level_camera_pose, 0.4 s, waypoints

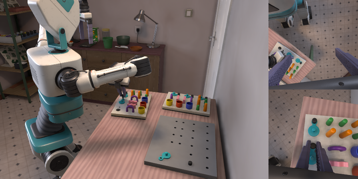R -78 688 1293, 12 89 44, 96 0 -26, 16. L -304 341 1386, 0 100 0, -56 0 83, 128. Camera 1555, 0 45 89, 100 0 0
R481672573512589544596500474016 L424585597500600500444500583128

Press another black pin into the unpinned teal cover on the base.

R481675573511589544597500475000
